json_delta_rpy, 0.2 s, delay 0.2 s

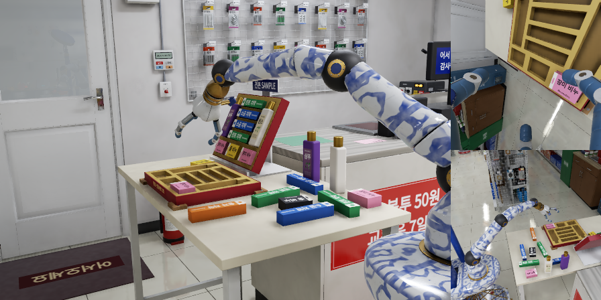R 773 280 225, 70 8 -70, -69 33 -65, 105, tips 0 -61 147, 52 30 146, -52 30 146. Base. Camera -473 808 436, 87 -44 -20, -46 -89 -3

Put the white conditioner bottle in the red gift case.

{"arm": {"position": {"x": -16.3, "y": -41.6, "z": 25.3}, "rotation": {"roll": 12.2, "pitch": 5.7, "yaw": -8.9}}}
